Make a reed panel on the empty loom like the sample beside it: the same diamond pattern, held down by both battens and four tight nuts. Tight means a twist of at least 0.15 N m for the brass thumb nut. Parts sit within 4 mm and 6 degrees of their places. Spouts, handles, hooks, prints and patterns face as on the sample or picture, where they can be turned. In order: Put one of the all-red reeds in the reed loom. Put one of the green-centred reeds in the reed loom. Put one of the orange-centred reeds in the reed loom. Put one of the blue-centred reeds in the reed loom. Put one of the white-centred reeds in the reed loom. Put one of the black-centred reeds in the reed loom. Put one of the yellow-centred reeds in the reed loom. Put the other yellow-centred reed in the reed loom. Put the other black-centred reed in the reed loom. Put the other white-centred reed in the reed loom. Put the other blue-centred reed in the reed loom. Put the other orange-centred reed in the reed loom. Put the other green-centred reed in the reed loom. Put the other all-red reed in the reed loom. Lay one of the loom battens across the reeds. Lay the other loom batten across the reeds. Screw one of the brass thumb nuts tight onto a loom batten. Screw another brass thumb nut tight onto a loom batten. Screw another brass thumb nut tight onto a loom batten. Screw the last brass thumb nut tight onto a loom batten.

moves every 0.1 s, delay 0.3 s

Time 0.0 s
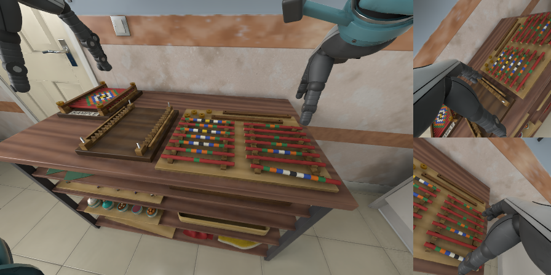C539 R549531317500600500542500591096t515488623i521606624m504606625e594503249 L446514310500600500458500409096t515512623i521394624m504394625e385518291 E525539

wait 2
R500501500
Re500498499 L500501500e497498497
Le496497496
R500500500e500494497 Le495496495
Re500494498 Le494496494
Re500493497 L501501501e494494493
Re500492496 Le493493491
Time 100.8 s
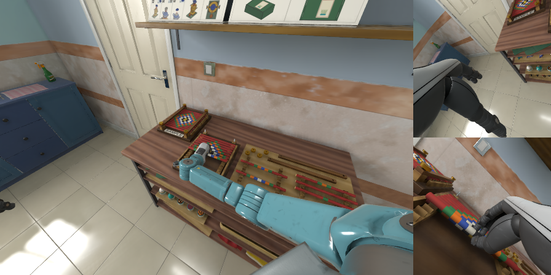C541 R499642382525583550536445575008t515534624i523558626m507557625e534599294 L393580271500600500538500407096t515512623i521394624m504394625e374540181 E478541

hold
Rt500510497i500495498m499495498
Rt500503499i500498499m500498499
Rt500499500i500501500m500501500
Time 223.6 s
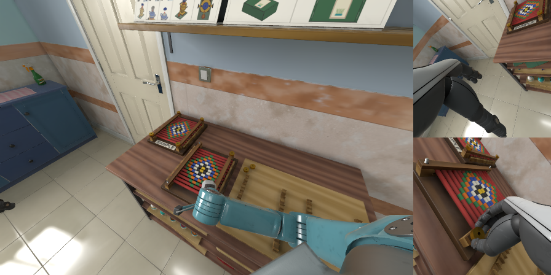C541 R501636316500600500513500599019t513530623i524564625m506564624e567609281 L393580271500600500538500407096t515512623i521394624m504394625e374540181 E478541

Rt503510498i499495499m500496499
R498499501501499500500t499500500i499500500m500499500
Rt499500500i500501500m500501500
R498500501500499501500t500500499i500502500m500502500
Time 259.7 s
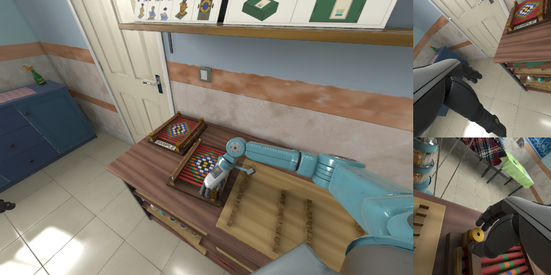C541 R507637325499600499416499446034t515522624i524571626m506571625e588580308 L393580271500600500538500407096t515512623i521394624m504394625e374540181 E478541

Rt500510500i500495500m500490500
R500500500501503499500t500504500m500494500
R500500500501514499500t500499500i500496500m500496500
R501501499500526500500t501513496i499494498m500495497
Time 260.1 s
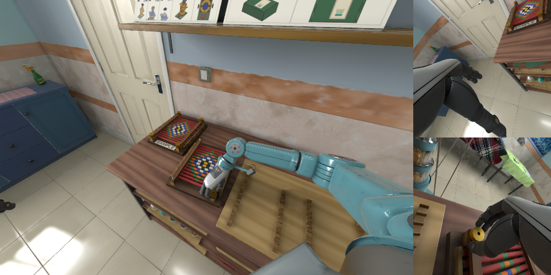C541 R507638325500600500415500447025t515527624i524567625m506567625e588580308 L393580271500600500538500407096t515512623i521394624m504394625e374540181 E478541

R501500499500533501500t503529490i498488496m500488495
R501500500500536501500t505539482i497483494m499483492
R500499500500536500500i497483494m499482492
R500499499500536500500t506537482i497481493m499481491
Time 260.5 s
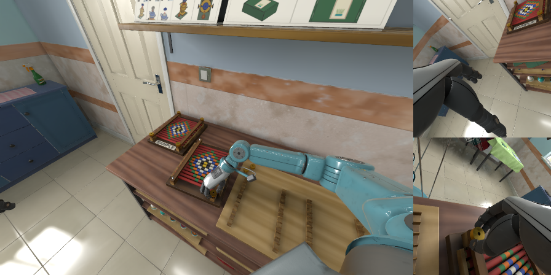C541 R507638325501600501403501476020t514529624i524565625m506564625e594579305 L393580271500600500538500407096t515512623i521394624m504394625e374540181 E478541

R499500499500536500500t506536483
R499500500500534501500
R499499500500526501500
R499499500500518500500
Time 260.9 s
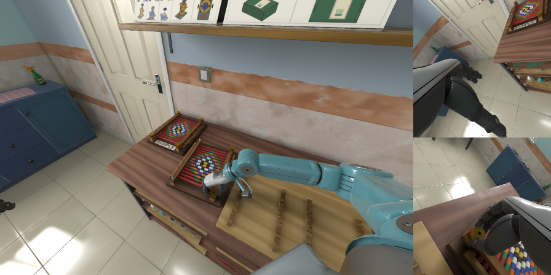C541 R507638324501600500404501526018t514531624i523565625m505564625e599581299 L393580271500600500538500407096t515512623i521394624m504394625e374540181 E478541

R499499500500514500500t505533485i498483494m500483493
R499499500501512500500t504527490i498486496m500487495
R499499500501512500500t505530488i498485495m500485494
R499500500500513500500t505533485i497483494m500483492
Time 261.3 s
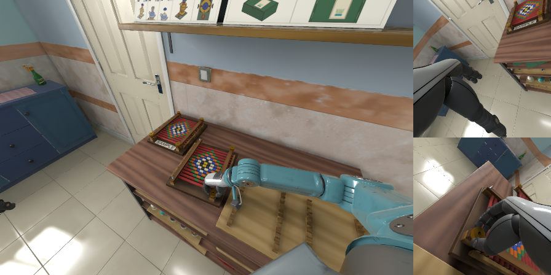C541 R507638324500600500416500554018t514531624i523565625m505564625e598586294 L393580271500600500538500407096t515512623i521394624m504394625e374540181 E478541

R499500500500521500500
R499500500500530500500t506532486i498484494
R499500500500535500500m499484492
R499500500500535500500
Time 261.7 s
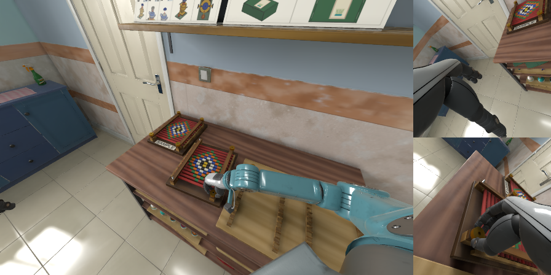C541 R507638324500600501430500571019t514530624i523564625m506564625e596591291 L393580271500600500538500407096t515512623i521394624m504394625e374540181 E478541

R499499500500527499500t507531487i497486495m499484493
R499499500500518499500
R500500500500513499500
R500500500500512500500e488506499
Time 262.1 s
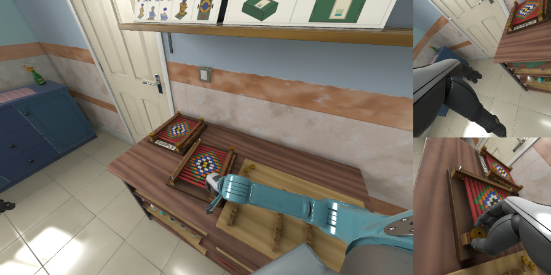C541 R507638324500600500468500595018t512530624i525563625m506564625e586601285 L393580271500600500538500407096t515512623i521394624m504394625e374540181 E478541

R500500500500512500500
R500499500500514500500t510530487
R500500500500522500500
R500500500500530500500
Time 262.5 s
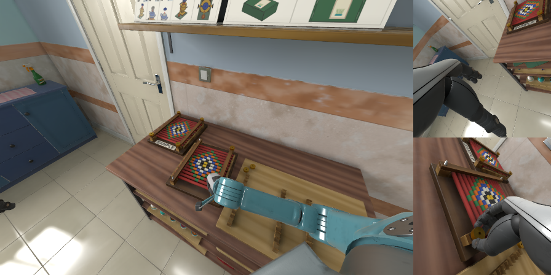C541 R507638324500600500485500599018t511531623i525563625m506565625e581604284 L393580271500600500538500407096t515512623i521394624m504394625e374540181 E478541

R500500501500535499500
R500500500500497500500t512529488
hold
Rt514530488m499483492
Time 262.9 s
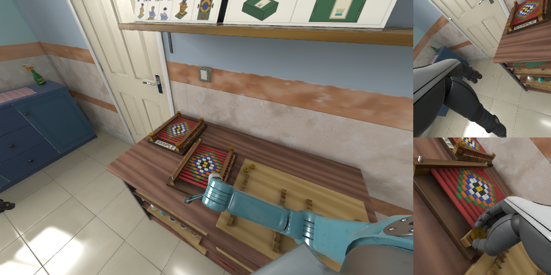C541 R507638324500600500523500597018t510531623i525563625m507565625e569609280 L393580271500600500538500407096t515512623i521394624m504394625e374540181 E478541

hold
hold
R499499500500507500500
R499499500499513500500e485503500
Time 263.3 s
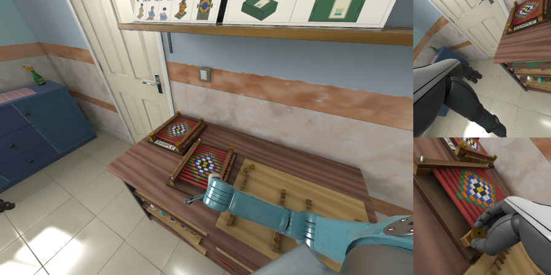C541 R507638324500600500508500600018t513530624i525563625m506564625e574608280 L393580271500600500538500407096t515512623i521394624m504394625e374540181 E478541

R499499500499511500500
hold
Rt514530487
hold
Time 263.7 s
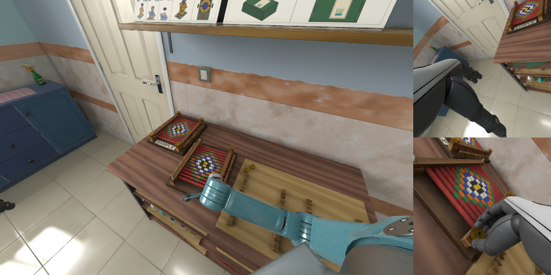C541 R507638324500600500520500598018t511530624i525563625m506565625e570609280 L393580271500600500538500407096t515512623i521394624m504394625e374540181 E478541

hold
hold
Rt515531487i496486495
R499498500
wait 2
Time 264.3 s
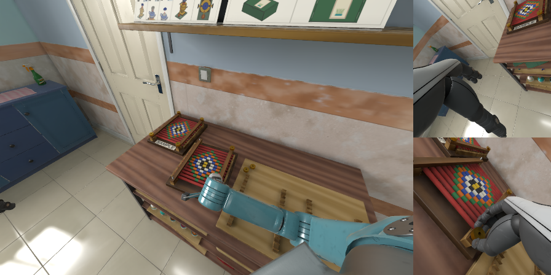C541 R507638324500600500520500598018t512530624i525563625m506565625e570609280 L393580271500600500538500407096t515512623i521394624m504394625e374540181 E478541

Rt512524491i498489496m499487494
Rt504509498i499496499m500495498
R500498500500500500500t500499500i500501500m500501500
Rt500499500i500501500
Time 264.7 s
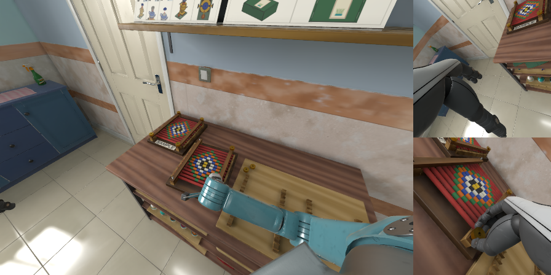C541 R506638324500600500520500598020t513530624i524564625m506565625e570609280 L393580271500600500538500407096t515512623i521394624m504394625e374540181 E478541

Rt500498500i500502500m500501500
Rt501498500i500502500m500502500
Rt501494500i500506500m500505500
Rt502495500i500506500
Ri500504500m500502499
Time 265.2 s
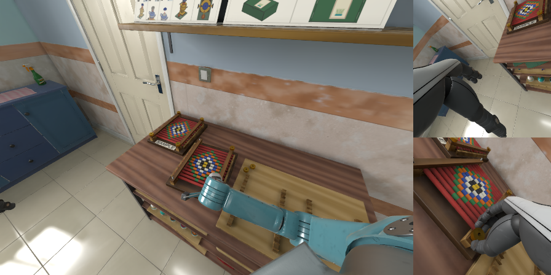C541 R506637324500600500520500598025t512527624i524566625m506567626e570609281 L393580271500600500538500407096t515512623i521394624m504394625e374540181 E478541

Rt502499500i500500501
Ri500499500
R500501500
Rm500500501
R500501500
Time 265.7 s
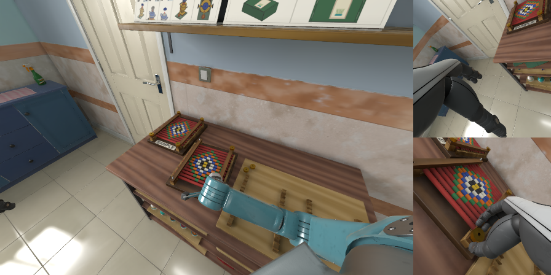C541 R506637324500600500520500598033t515522624i524571626m506571625e570609281 L393580271500600500538500407096t515512623i521394624m504394625e374540181 E478541

hold
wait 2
R500492500
R500484500
R500480500
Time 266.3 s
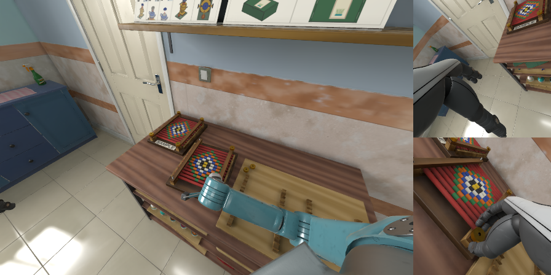C541 R506637324500600500520500598033t515522624i524571625m506571626e570609280 L393580271500600500538500407096t515512623i521394624m504394625e374540181 E478541

R500482500
R500488500
hold
hold
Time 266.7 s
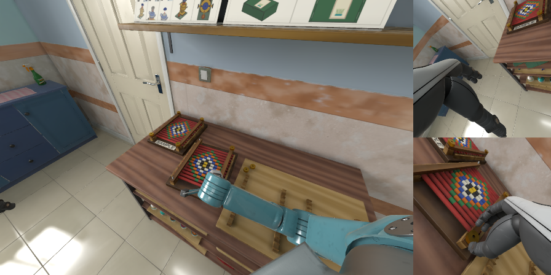C541 R506630324500600500520500598033t515522624i524571625m506571626e568608282 L393580271500600500538500407096t515512623i521394624m504394625e374540181 E478541

hold
B503502503
B512509510
B524518520
B535527529
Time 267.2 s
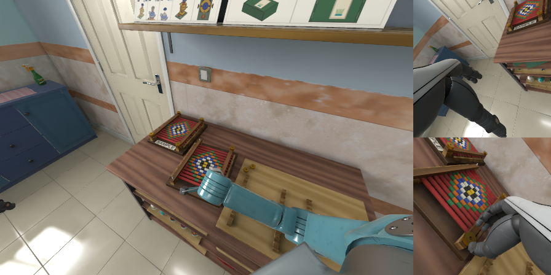C541 R506629324500600500520500598033t515522624i524571625m506571626e567608283 L393580271500600500538500407096t515512623i521394624m504394625e373540181 E478541

B542532535
B545534537
B542533536
B535528530
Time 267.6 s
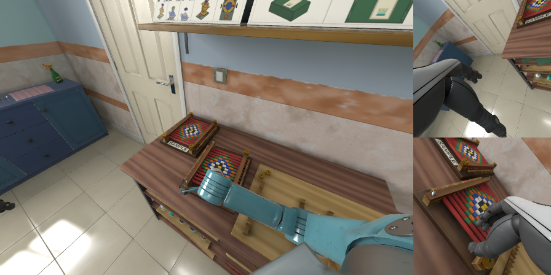C541 R507629324500600500520500598033t515522624i524571625m506571626e568608283 L393580271500600500538500407096t515512623i521394624m504394625e374540181 E478541

B526519522
B513509511
hold
hold
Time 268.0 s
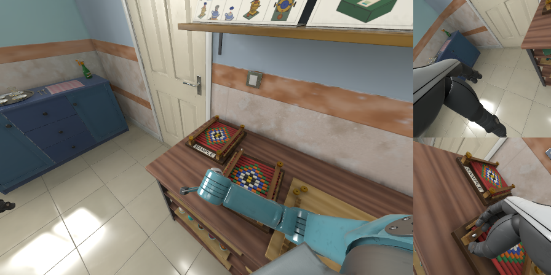C541 R507629324500600499520501598033t515522624i524571625m506571626e569608283 L393580271500600500538500407096t515512623i521394624m504394625e375540181 E478541

hold
hold
hold
hold
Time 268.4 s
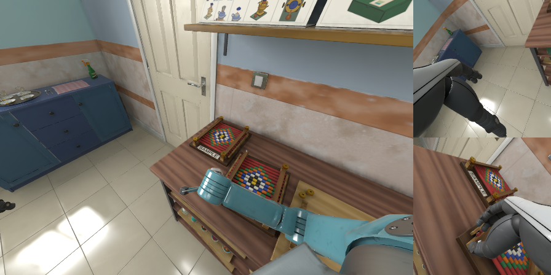C541 R506629324500600500520500598033t515522624i524571625m506571626e567608283 L393580271500600500538500407096t515512623i521394624m504394625e373540181 E478541

hold
E490504
E465512
E433524
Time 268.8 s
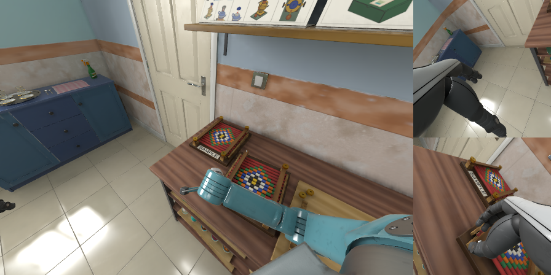C541 R506629324500600500520500598033t515522624i524571625m506571626e567608283 L393580271500600500538500407096t515512623i521394624m504394625e374540181 E478541

E408532
E402535
E417529
E448518
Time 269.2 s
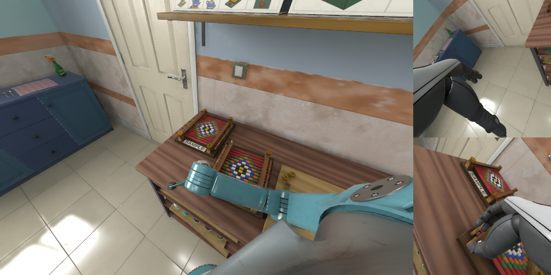C545 R485628324500600500497500600033t515522624i524571625m506571626e554606298 L386578247500600500558500418096t515512623i521394624m504394625e388539154 E465545

hold
hold
hold
hold
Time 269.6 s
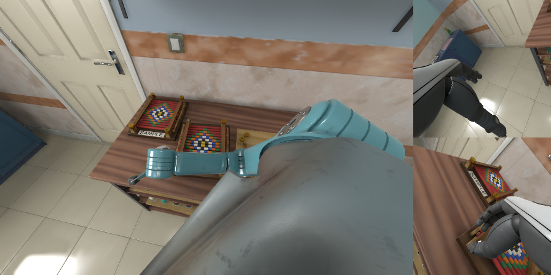C551 R459626317500600500469500595033t515522624i524571625m506571626e533604311 L386577215500600500578500438096t515512623i521394624m504394625e413537127 E449551

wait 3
Re501507484
Re501513468
R500500499e500514460
Re498512460
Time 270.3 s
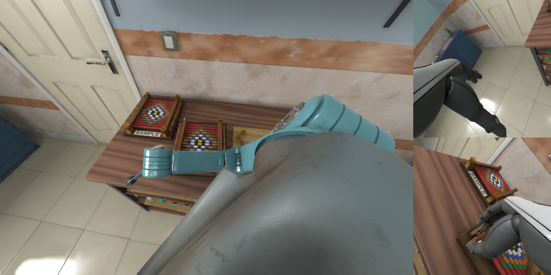C551 R458626317500600500468500595033t515522624i524571625m506571626e532605309 L386576214500600500579500438096t515512623i521394624m504394625e415537126 E448551

Re497509459
Re497506469
hold
hold
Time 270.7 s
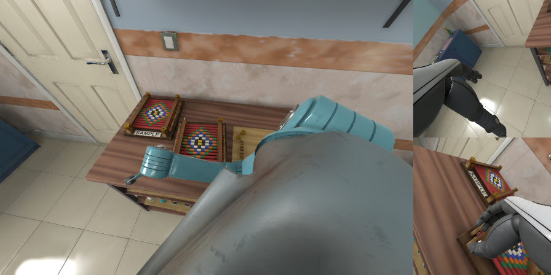C551 R458626317500600499468501595033t515522624i524571625m506571626e531610293 L386577214500600500579500438096t515512623i521394624m504394625e415537126 E448551

hold
R500500500
hold
R503500502500499500500t500496500i500505500m500505499
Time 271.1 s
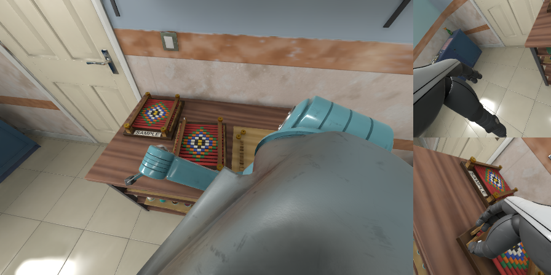C551 R458626317500600499468501595033t515522624i524571625m506571626e531611289 L386576214500600500579500438096t515512623i521394624m504394625e415537126 E448551

R510500507500497500500
R520501513500495500500
R532501520500493500500m500501500
R540501526500491500500
R543501530500489500500
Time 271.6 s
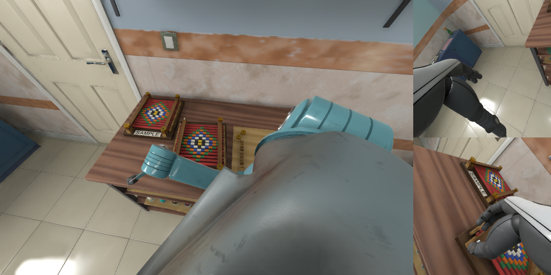C551 R461626319500600500466500594040t515519624i524575625m506575625e536611291 L386576214500600500579500438096t515512623i521394624m504394625e415537126 E448551

R542502533500489500500
R539501535500489500500e554478521
R539501535500489500500
R543501531500489500500
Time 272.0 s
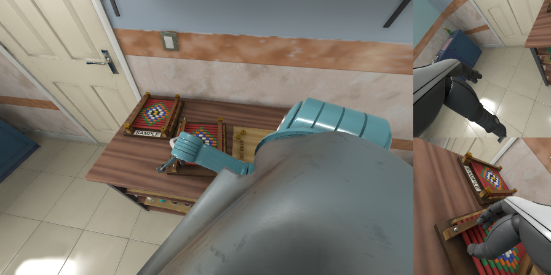C551 R477626330500600499453501588042t515518624i524576625m506575625e557607298 L386576214500600500579500438096t515512623i521394624m504394625e415537126 E448551

R547501525500490500500
R549501520500490500500
R548501520500489500500
R547501523501489500500
